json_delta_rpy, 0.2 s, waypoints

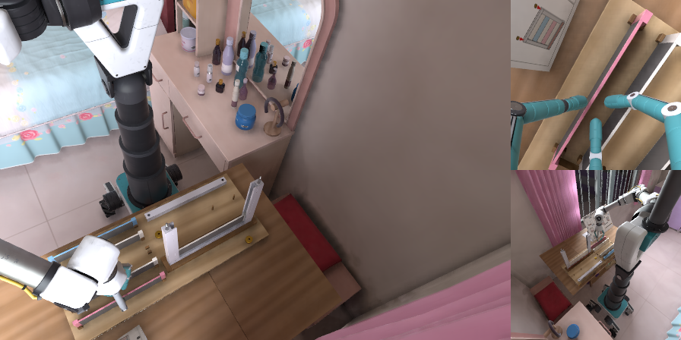R 488 -279 86, 0 0 -100, -100 0 0, 24, tips 0 -18 200, 16 9 199, -16 9 200. Base. Camera 805 -234 1109, -38 41 -83, 56 82 15

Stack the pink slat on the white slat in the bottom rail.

{"arm": {"position": {"x": 0.7, "y": 0.1, "z": -31.2}, "thumb": {"thumb_x": 0.0, "thumb_y": -0.4, "thumb_z": 0.0}, "index": {"index_x": 0.1, "index_y": 0.0, "index_z": -0.1}, "middle": {"middle_x": -0.1, "middle_y": 0.0, "middle_z": -0.1}}, "base": {"forward": 0.0, "left": -0.1, "turn_left": 0.0}}
